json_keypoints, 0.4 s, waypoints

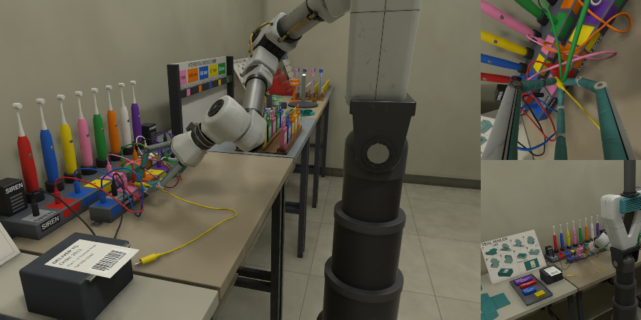R 532 -122 43, 78 -1 -63, -63 0 -78, 14, tips 0 -17 199, 10 6 198, -10 6 199. Base. Camera 45 644 391, 28 -91 -31, -96 -29 -1
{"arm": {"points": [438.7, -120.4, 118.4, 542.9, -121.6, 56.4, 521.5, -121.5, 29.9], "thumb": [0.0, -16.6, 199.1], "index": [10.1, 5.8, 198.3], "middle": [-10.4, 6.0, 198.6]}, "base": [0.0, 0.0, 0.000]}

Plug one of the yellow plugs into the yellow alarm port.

{"arm": {"points": [438.6, -120.5, 118.0, 538.2, -121.7, 50.5, 525.7, -121.6, 34.9], "thumb": [0.0, -8.6, 197.1], "index": [2.6, 1.6, 195.1], "middle": [-1.9, 0.9, 195.3]}, "base": [0.0, 0.1, 0.000]}
